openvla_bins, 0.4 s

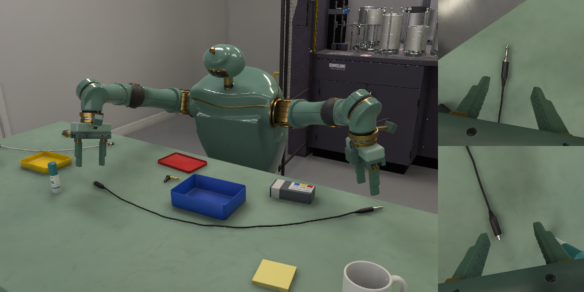R -392 49 1241, -5 100 8, -73 2 -69, 63. L 384 99 1048, 21 90 37, 16 34 -92, 60. Camera 1387, -3 -93 -36

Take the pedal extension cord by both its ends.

136 154 147 128 132 77 93 138 157 148 122 102 149 93
